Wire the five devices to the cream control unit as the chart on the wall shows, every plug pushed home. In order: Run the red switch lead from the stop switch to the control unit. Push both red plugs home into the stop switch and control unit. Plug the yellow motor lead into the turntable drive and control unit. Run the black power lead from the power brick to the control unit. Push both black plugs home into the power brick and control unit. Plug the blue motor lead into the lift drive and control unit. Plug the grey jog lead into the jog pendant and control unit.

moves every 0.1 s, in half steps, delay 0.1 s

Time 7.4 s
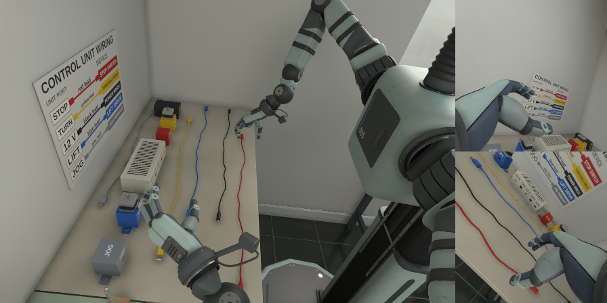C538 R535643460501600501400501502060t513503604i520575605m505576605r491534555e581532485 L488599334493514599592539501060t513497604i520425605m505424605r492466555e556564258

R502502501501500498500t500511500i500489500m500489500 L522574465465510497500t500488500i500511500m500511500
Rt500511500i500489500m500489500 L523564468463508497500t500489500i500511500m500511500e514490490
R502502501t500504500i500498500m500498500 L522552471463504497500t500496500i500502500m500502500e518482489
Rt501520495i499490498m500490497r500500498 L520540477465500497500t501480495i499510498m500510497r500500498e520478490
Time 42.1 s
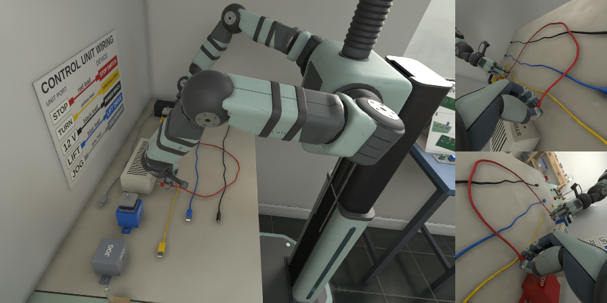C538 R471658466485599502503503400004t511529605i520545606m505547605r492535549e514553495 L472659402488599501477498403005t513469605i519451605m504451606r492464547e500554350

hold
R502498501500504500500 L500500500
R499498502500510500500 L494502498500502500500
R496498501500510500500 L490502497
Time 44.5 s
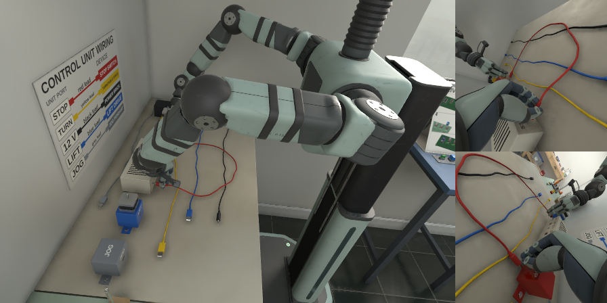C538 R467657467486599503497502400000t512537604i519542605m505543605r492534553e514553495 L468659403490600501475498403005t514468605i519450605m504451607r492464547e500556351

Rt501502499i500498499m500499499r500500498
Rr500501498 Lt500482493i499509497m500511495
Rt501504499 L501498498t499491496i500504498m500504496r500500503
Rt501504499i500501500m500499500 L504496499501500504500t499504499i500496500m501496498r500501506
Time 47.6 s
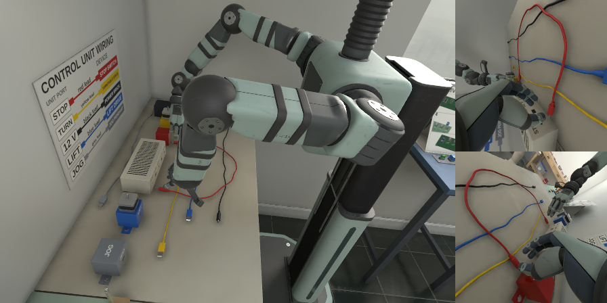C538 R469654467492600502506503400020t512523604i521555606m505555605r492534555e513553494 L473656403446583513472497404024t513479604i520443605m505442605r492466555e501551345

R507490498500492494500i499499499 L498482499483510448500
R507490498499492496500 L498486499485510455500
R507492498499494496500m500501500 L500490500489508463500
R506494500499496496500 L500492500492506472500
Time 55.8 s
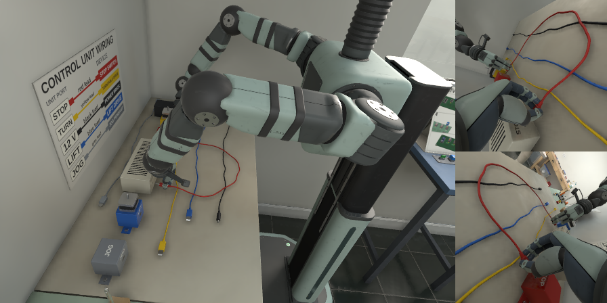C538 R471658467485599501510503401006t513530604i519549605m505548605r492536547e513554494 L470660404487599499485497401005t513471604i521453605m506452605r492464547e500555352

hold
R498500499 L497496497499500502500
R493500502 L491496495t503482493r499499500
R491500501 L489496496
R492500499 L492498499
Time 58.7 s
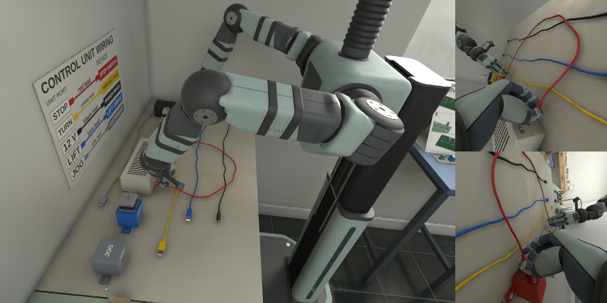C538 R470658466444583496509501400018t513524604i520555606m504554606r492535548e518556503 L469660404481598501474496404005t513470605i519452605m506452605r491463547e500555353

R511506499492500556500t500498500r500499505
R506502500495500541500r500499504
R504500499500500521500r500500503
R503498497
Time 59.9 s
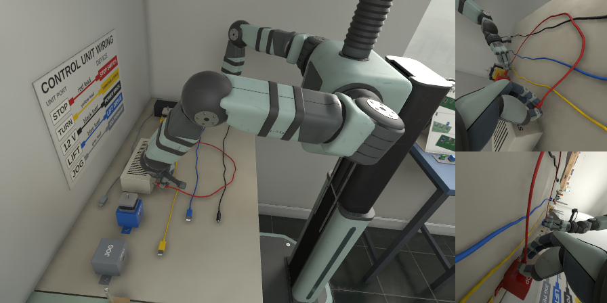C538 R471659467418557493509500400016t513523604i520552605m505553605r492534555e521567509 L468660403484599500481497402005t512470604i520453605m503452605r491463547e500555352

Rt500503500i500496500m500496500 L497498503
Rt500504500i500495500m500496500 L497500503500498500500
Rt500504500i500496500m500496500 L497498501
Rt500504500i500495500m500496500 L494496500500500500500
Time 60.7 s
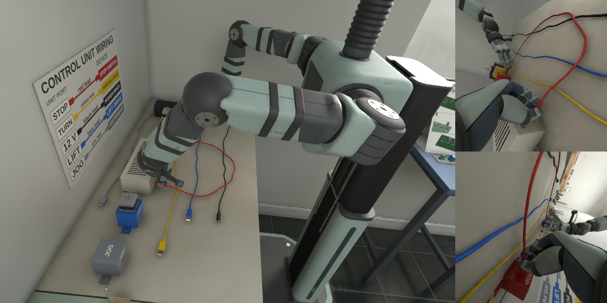C538 R471659467418557493509500400002t513528605i521543606m505543605r492534555e521567509 L466660404485599499481496402005t513470604i520453605m503452605r491463547e500556353

Rt500506499i499497499m500499499
Rt501511498i498497499m499498498r500500499
Ri498497499r500500498 L490496497
Ri498496498
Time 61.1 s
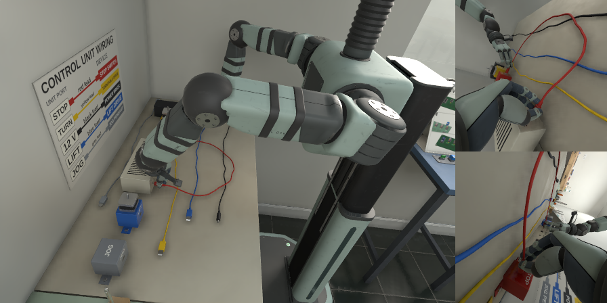C538 R471658467418557493509500400001t513528605i521542606m505541605r492534555e521568509 L466660404485599499481497402005t513470604i521453605m503452605r491463547e500556353

Ri498494498m500496499
Rt501509497r500501499 Lt500482493i498509496m501510495
L495496496t500494498i499503499m501503499
R496498499 L499498497501500504500t500501500i500499500m500499500
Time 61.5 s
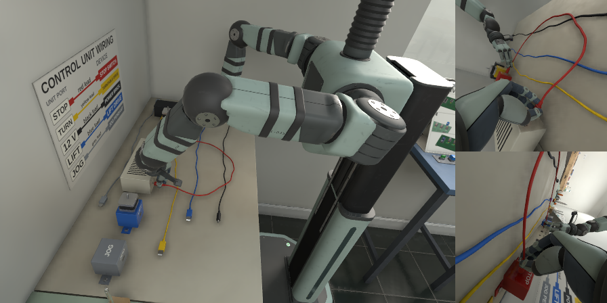C538 R471658467418557493509500400000t513529605i520543606m505541605r492534553e521567509 L466659404485599499481497402005t513470604i521452605m503452605r491463547e500556353

R492498499 L505498497502500513500
R485498499 L509500497505500523500t500501500
R480496502500500500500 L516502497509500539500i500499500m499500500e502492480
R474496502 L522506497512502552500t500503500i500497500m499497500e501506471
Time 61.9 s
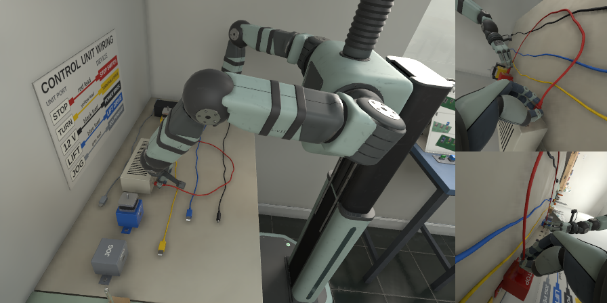C538 R471658466419558492509500400000t513529605i520542606m505541605r492535553e521567509 L467659404476597501481497402009t513472605i521451606m503451606r491463547e500554352

R472496503 L524508497515502557500t500507500i500492500m500493500r500501502
R472498503 L520508498514502559500i499492500m502492500r501502505
R469496505 L513506498514500559500r501502505
R464496507 L509508497512500554500m502497500r500502506
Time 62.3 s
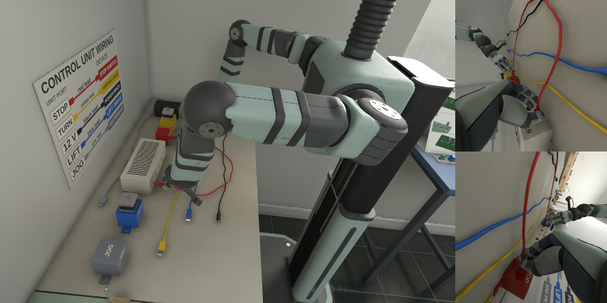C538 R469658466419559492510499400000t513529605i520543606m505541605r492535553e521567508 L470660404440579511481499402020t513477605i521445606m503445606r491465549e500558346

L503508497507500538500r500501504
L499504497504500520500r500500503
R478502503
hold
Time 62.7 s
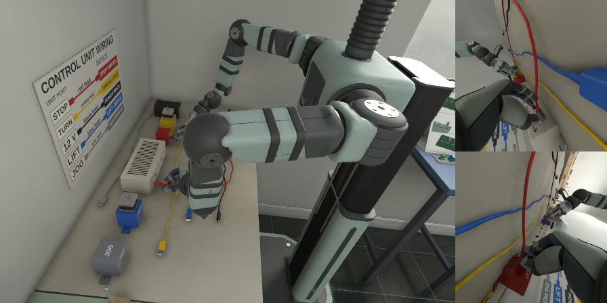C538 R467657467419559492510499400000t517532604i521546607m505542606r492535553e520567508 L471660404420558515481500402024t513479604i520442606m505442606r492466555e500570343

hold
L497500501
hold
L496502501
L493502502
hold
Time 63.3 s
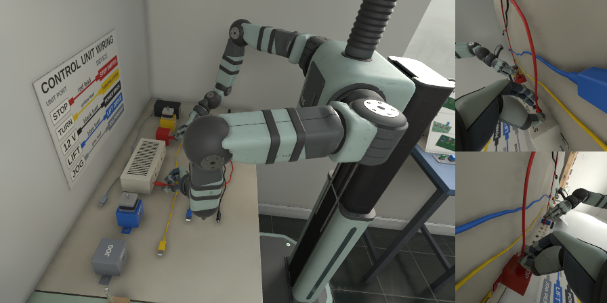C538 R467657467419559492510499400000t517532604i521546607m505542606r492535553e520567508 L471660404419557516481500402024t513479604i520442606m505442606r492466555e500571343

hold
R477500499 L498504499t500499500i500502500m501501500
R478498497 L499504497t500496500i500505500m501505500
R478498495 L499504497t500495500i500506500m500506500
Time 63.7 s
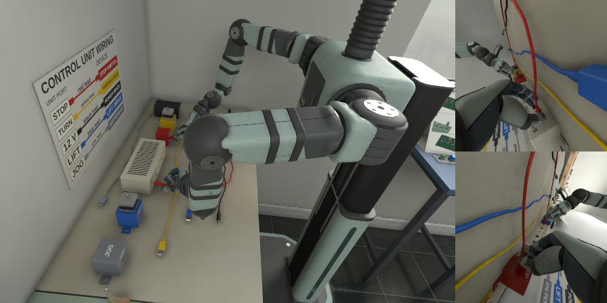C538 R467657467419559492509499400000t518532604i521546607m505541605r492535553e520566508 L471660404420557516481500402023t513479604i520443606m505442606r492466555e500571343

Lt500495500i500506500m500506500
R478498497 Lt500496500i500506500m500506500
Lt500496500i500506500m500506500
Lt500496500i500507500m500506500
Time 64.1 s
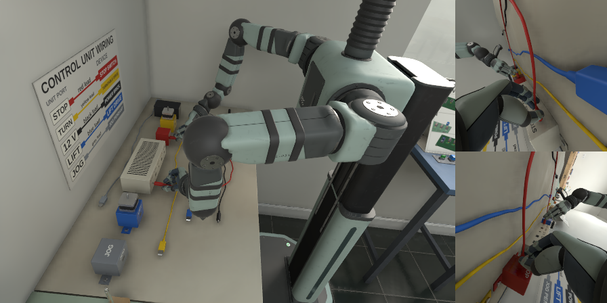C538 R467657467420559492509500400000t518533603i521547607m505538604r492535553e520566507 L471661404420557516481500402010t513473605i520450606m506450606r492466555e500571343

Lt500495500i500507499m500506499
Lt500495500m500506499
Lt500498500i500506499m500506500
Lt499500500i500505499m500500499
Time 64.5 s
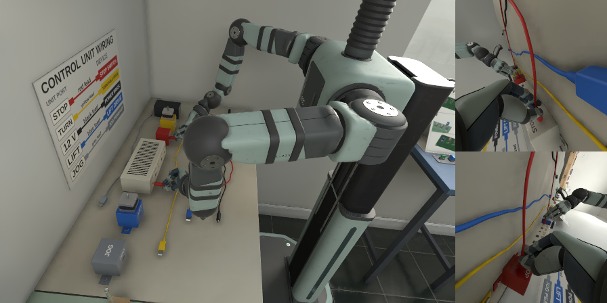C538 R467657467420559492509500400000t518533603i521547607m505538604r492535553e520566507 L471661404420557516481500402001t513470605i520457606m506456606r492466555e500571343

Lt499498499m500502499
Lt500488496i498504498m499506497
Lt501486496r500500498
Lt501486496i498504498m499507497
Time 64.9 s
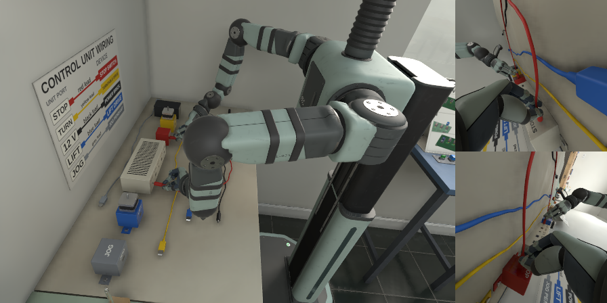C538 R467657467420559492509500400000t518533603i521547607m505538604r492535553e520566507 L471661404420557516481500402000t513470605i521459605m506457606r492466555e500571343

Lt500490497i499502499m499505498r500500498
Lr500500498
hold
L494502498
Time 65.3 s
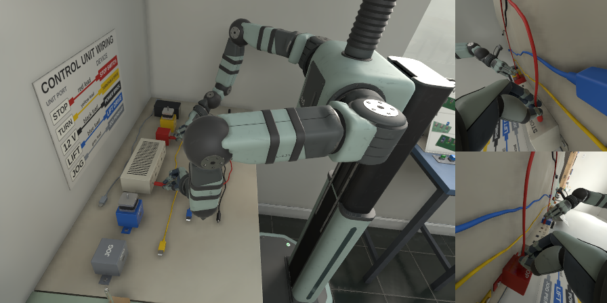C538 R467657467420559492509500400000t518533603i521547607m505538604r492535553e520566507 L471661404420557516481500402000t513469605i520458605m505456606r492466552e500571343

L490500497
L484500497
L478500497
L472498495
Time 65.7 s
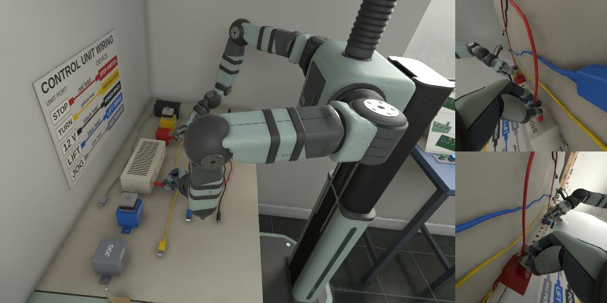C538 R467657467420559492509500400000t518533603i521547607m505538604r492535553e520566507 L470661404420558516480500402000t513469605i520458605m505456606r492466552e500571343

L468498494499498502500
L468498496t500490497i498504499m500508496
L464498495
L466498495t500489496i498506498m499510495
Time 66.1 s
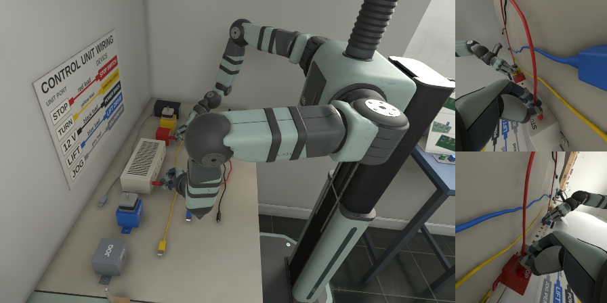C538 R467657467419559492509500400000t518533603i521547607m505538604r492535553e520566507 L468660404420558516480500402000t514467604i521457606m506454607r492466552e500570344

L466498493t499488496i498508497r500499499
Lt499487496m498511495
L466500493t499486495i497509497m499512495
hold
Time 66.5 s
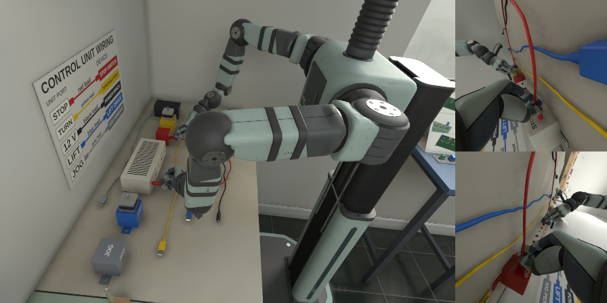C538 R467657467419558492509500400000t518533603i521547607m505538604r492535553e520566507 L468660404420558517480500402000t515467604i521456606m505453607r492465551e500569344

Lt499484494i496510496m499513494r500500499
Lt499483493i496511495m499514493r500500498
hold
Lt499482492i496513495m500515493
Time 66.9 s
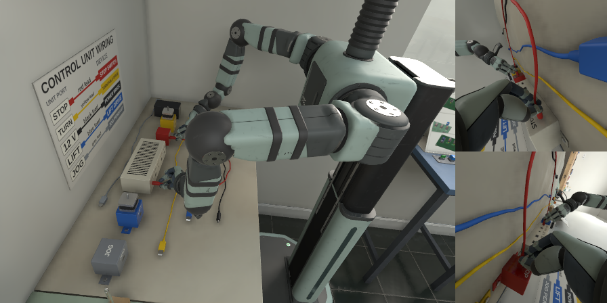C538 R467657467419558492509500400000t518533603i521547607m505538604r492535553e520566507 L468660404420558517480500402000t517466604i521455606m506453607r492465550e500569344

Lt498480491m496516492
hold
Lt498479490i497514494m500516491r500499499
hold
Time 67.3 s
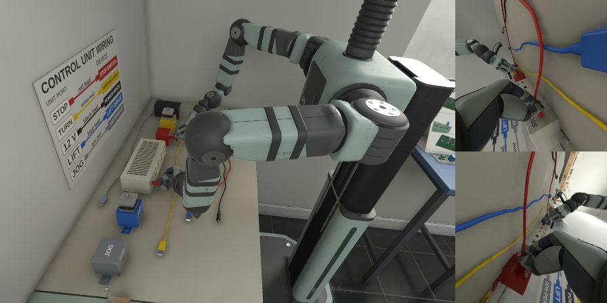C538 R467657467419559492509500400000t518533603i521547607m505538604r492535553e520566507 L467660404420558517480500402000t520465604i518456606m508453607r492465549e500569344

Lt496477489i498515494m496517491r500499499
hold
hold
Lt495476488m497517491r500500499
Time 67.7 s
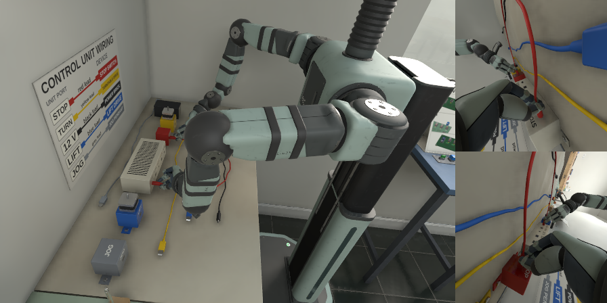C538 R467657467419559492509499400000t518533603i521547607m505538604r492535553e520566507 L466660404420558517480500402000t522465604i523459605m507454606r492464548e500569344

hold
R482498496t496504499i498491497m500502500 L486500491t496479490i494509495m497514492
R489498496t495498500i499501499m501509501r500499501 L494500492t494492496i496501498m499504496r500501503
R492498498t495491501i499507499m501517502r500499502 L502500492t491508500i499489500m499492498r500501504
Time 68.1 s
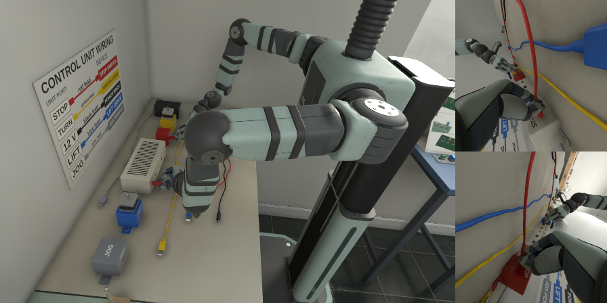C538 R467657467419559492509500400000t518533604i522547607m505539604r492535553e520566507 L466660404420558516480500402000t523465604i522458606m507454606r492464547e500569344

R494498498t495489501i499509499m500518501r500499503 L506500494t491514501i499488500m498489499r500503506
R499490497t494487501i500512498 L509492497t490516501i500485500m500489499r500502506
R507480498i499509498 L511478499i499491500m500492500r500501504
R524468504498506499500t499497500i499504499 L521466492503494497500t498504500i499496500m500498500e502476482
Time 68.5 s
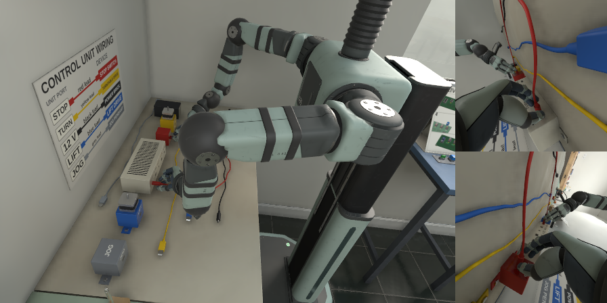C538 R466656467419558492509500400022t513522604i521557605m505557605r492533555e520565508 L467659403420557515481500402022t513478604i520444605m506443605r492467554e500569343

R545468510496514494500i499500500 L538462479507482492500e505476466
R555472520491526489500t501501500 L545468466511470487500t501499500
R547478530486538485500 L537478457514460483500
R532486538481546481500 L524486453518452478500
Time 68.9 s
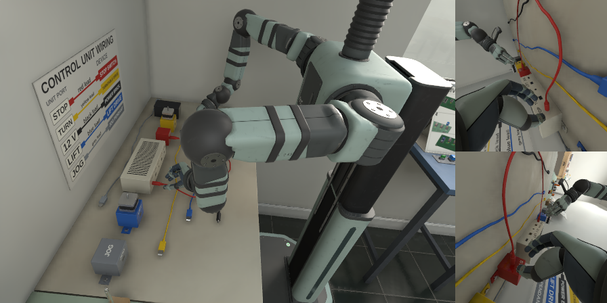C538 R475650471422562501495495400025t512520604i520558605m505558605r492533556e524559512 L474652398422563506498506400025t512480604i520442605m506442605r492467555e501564338

R517494539480550477500e534488530 L514494450518448476500
R507498542480552477500e527490521 L509498446518448476500
R502500547480554477500e522488516 L508502444518446476500
R499502550480554477500 L506504441520446477500
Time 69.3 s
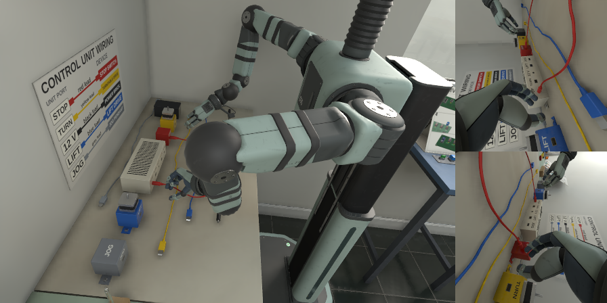C538 R479649481437576517457484411025t513521604i520558605m505558605r492533556e532556519 L477652386436576487537516409025t512479604i520442605m506442605r492467555e504564329

R497502549480552477500 L506504441520446477500
R497504549480552477500 L506504441519448475500
R497504549482550477500 L506504443518450476500e537492436
R497504549482550477500 L506504443518450476500
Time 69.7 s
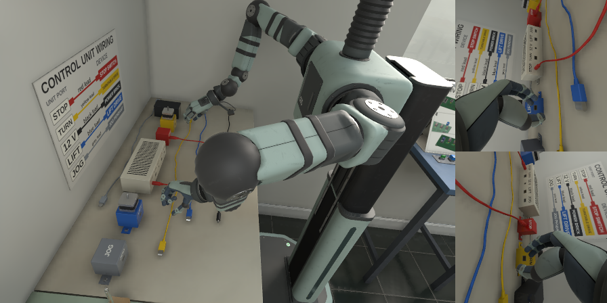C538 R479651492460588525424483438025t513521604i520558605m505558605r492533556e535551521 L478653374458588477572517433025t512479604i520442605m506442605r492467555e509562319

R495502547481550479500 L506506443518450476500
R496502545481546479500 L504504442516452478500
R497502541485540482500 L504504449512458481500
R500502534488534486500e503492499 L505504458509464484500
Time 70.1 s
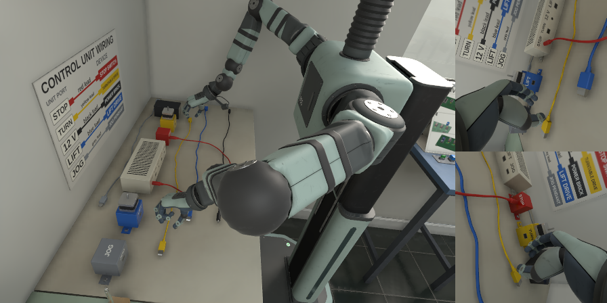C538 R478652504484596522404491473025t513521604i520558605m505558605r492533556e536545519 L480654361483596479594509468025t512479604i520442605m506442605r492467555e517564307

R500502525491526489500 L504502470508474488500
R501500515494516492500 L504502480504484493500
R500498506 L504500489503492497500
R502498501500502500500
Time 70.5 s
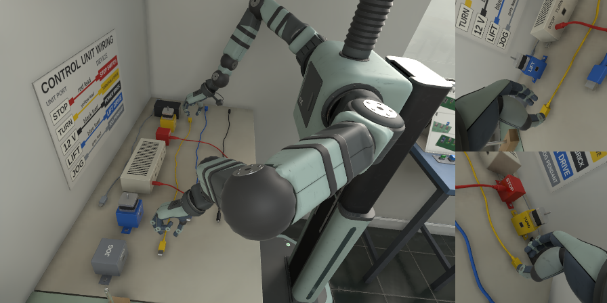C538 R478652507493598519401496486025t513521604i520558605m505558605r492533556e537545519 L480654357492598481598505481025t512479604i520442605m506442605r492467555e518564306

R503500499
R503500499500500500500 L502500501
hold
hold
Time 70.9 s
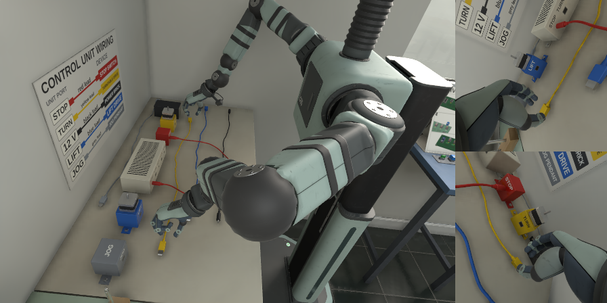C538 R478652507493598519401496487025t513521604i520558605m505558605r492533556e537545519 L480654357492598482598504482025t512479604i520442605m506442605r492467555e518564306

hold
hold
L505498497
L507498498
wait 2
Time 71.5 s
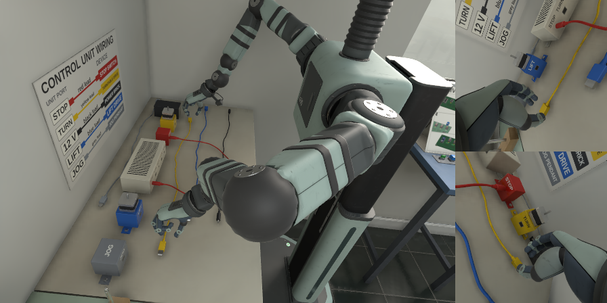C538 R478652507493598519401496487025t513521604i520558605m505558605r492533556e537545519 L481654357492598482598504482025t512479604i520442605m506442605r492467555e518564306

hold
R496510505500492500500 L491514495500498500500
R491524508500484500500 L481528494
R491536510500480500500 L479538493498498499500
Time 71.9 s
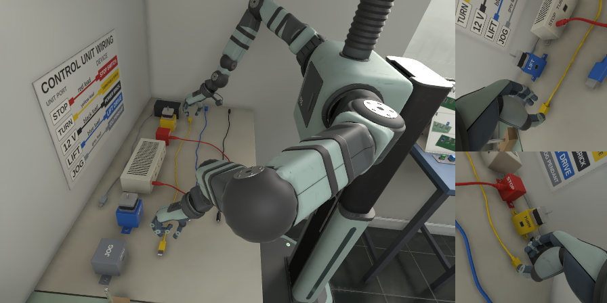C538 R477654508492598519402496483025t513521604i520558605m505558605r492533556e536545519 L480656356492598481598504483025t512479604i520442605m506442605r492467555e518565306

R489538507500480500500 L481540494
R494532504500488500500 L489532496e496522507
R499524502 L499520497
R502514501 L503510497
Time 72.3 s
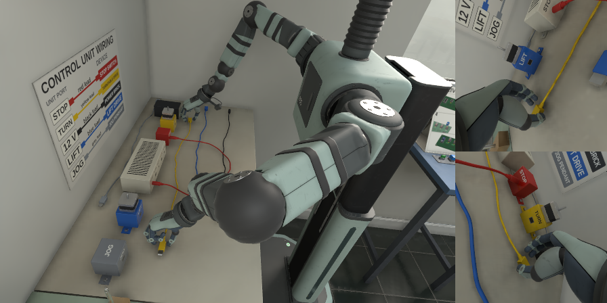C538 R475662509491598518404496472025t513521604i520558605m505558605r492533556e533552519 L476664355493598481599504483025t512479604i520442605m506442605r492466555e516569308

hold
Rt500501500 L503504499i500501500
Rt500506499i500497499m500497499r500500499 Lt501495499i500503499m500502499
Rt501511498i500495499m500495499r500500497 Lt501490498i500505499m500505499r500500498
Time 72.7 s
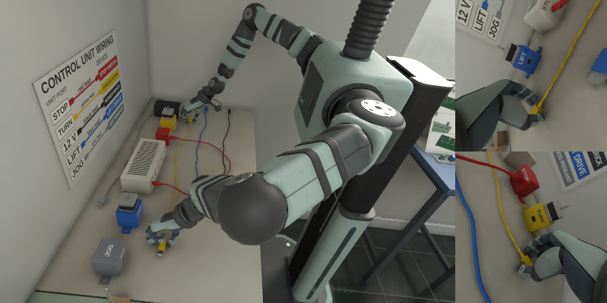C538 R475663509491598518404496472024t513521604i520558605m505558605r492533556e532554519 L476664355493598481598504483024t512479604i519442605m506442605r492467555e516569308

Rt501513497i500494499m500494498 Lt502488497i500506498
Rt501511497i499494499m500495499 Lt501489497i500506499m499505499r500500497
R504500499t501511496i499493499m500494498r500500498 Lt501489497i499507499m499506498
R505500497m500493498r500500498 L506502500m500507498r500500498
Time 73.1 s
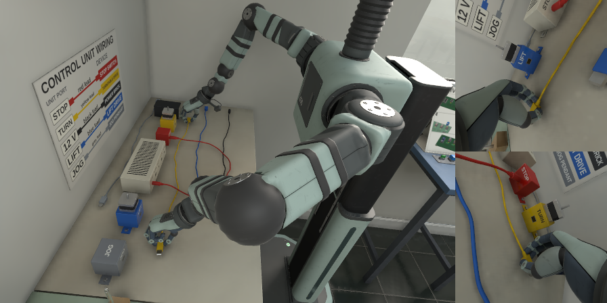C538 R475663509491598518404496472010t514531602i519553604m505554604r492533552e532554519 L476665355492598481599504483010t513470602i520447604m505446604r492466552e516570308

Rt500510496i500494498m500492497r500500498 L506502500t501490497i499506499m500507498r500500498
Rt501511496i500493498m500493498r500500498 L506502500501500498500t501489496i499507498m500508497r500500498
Rm500493498r500500498 Lr500500498
Rt501512496r500500498 Lt500488496i500507498m500508497r500500498
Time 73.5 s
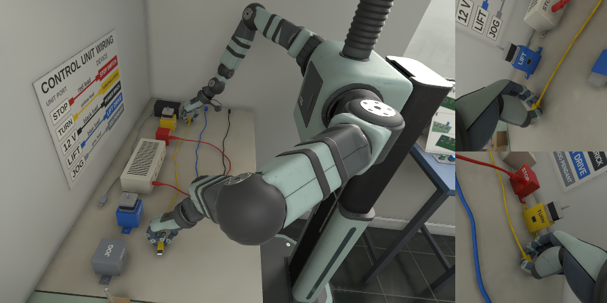C538 R475663509491598518404496472009t514530603i520551604m505553604r492534550e532554519 L476665356493598481599504484009t513470603i519448605m505447604r492466550e516570308

R504500499500498500500t501513496m499492498r500501498 Lr500499498
hold
R503500499
Rt501514495i499493498m500491497r500501499
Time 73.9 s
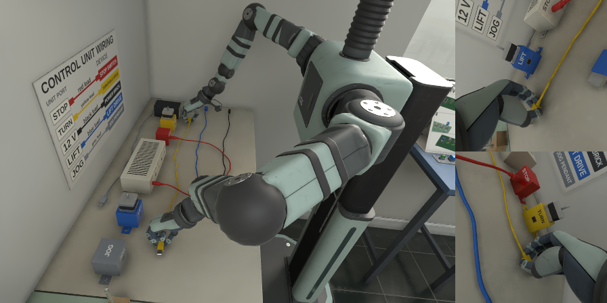C538 R475663509490598517404496472009t514530603i520551604m505553605r492534548e532554519 L476665356493598481599504484009t513470603i520449604m506447604r492466548e516570308

R503498499 L504498499t501486495m499509497r500499499
R508482496500494500500 L503480503500508500500
R511464491500488500500t500512496m500493497r499501499 L501460511500518500500t500489497i499505499m499507498
R514450482500480500500t500509497i499495499m500494497 L501448523500530500500t501492498m500506498r500499499
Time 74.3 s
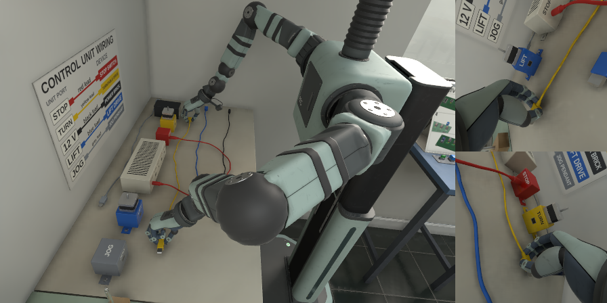C538 R476661509490598517405496469009t514530603i520551604m505552605r492535547e533553519 L476662356492598482598504480009t513470603i520449604m505447605r492465547e517568307

R517448474500470500500 L502448539500542500500t501491497
R514464475499458502500 L504464558500552500500e503482497
R511482480499450502500 L506484571500558500500
R508492482498446499500 L509496583500562500500
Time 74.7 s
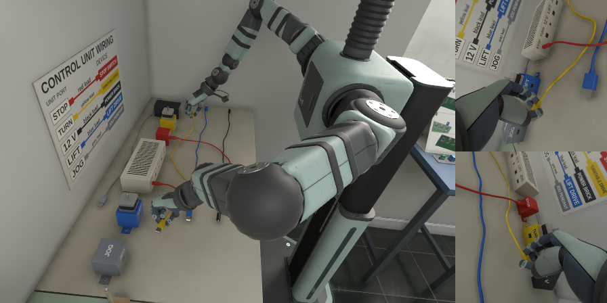C538 R479652504485598514416496446009t513529604i520551605m506552605r491536546e537545520 L476653366487598485586504449010t513471604i520449605m506448605r492464546e519562305

R509494480498444499500 L508500587500562500500
R509496478500442500500 L508500587500562500500
R510496476499442502500e482512490 L510500585499562502500e469504545
R508498475499444502500 L510500585499562502500
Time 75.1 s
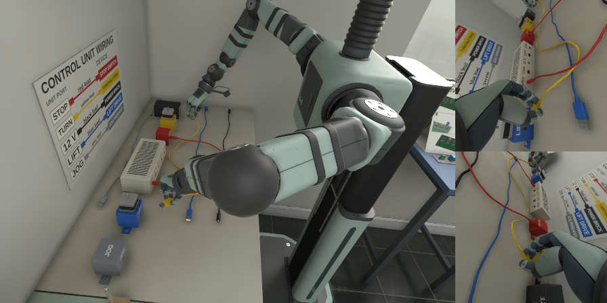C538 R480651499481598507446496416009t513529604i520551605m506552605r491536546e534545518 L478653385481598492553503415010t513471604i520449605m506448605r492464546e513561312

R507500477500444500500 L510500585500562500500
R504500482500446500500 L509500583500560500500
R502502486498450499500 L507500576502556501500
R502502486498458499500 L504502560502548501500t501489496i499505498m499507497
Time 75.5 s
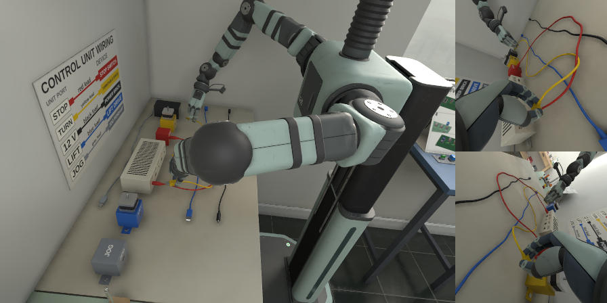C538 R480652495479598499484496401009t513529604i520551605m506552605r491536546e529548514 L479654404479598501510503401010t513471604i520449605m506448605r492464546e506561325

R501502485500468500500 L499504542500540500500t501490497m499506498
R492506487500478500500 L489508526500530500500
R485508489500484500500 L482510515500518500500
R490506492 L486508506500508500500
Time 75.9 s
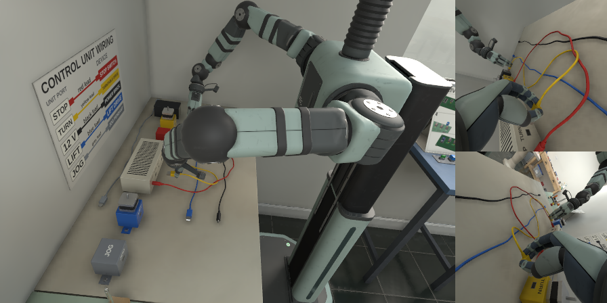C538 R479653492481598494507495400009t513529604i520551605m506552605r491536546e525552511 L478655413480598507483504401010t513471604i519450605m505448605r492464546e502562336

hold
R501498496
hold
hold
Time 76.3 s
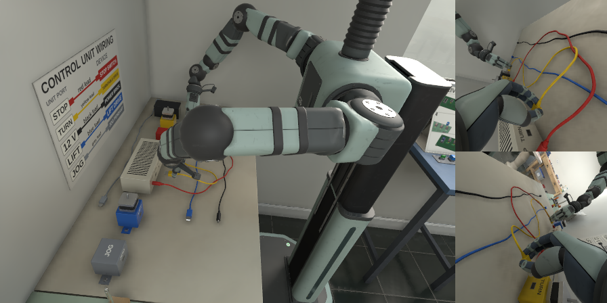C538 R478654491481598494509495400009t513529604i520551605m506552605r491536546e524554510 L476656414481598507481504402010t513471604i519450604m505448605r492464546e501562338

hold
hold
R503498499
R496504501502496501500 L496504499499504502500
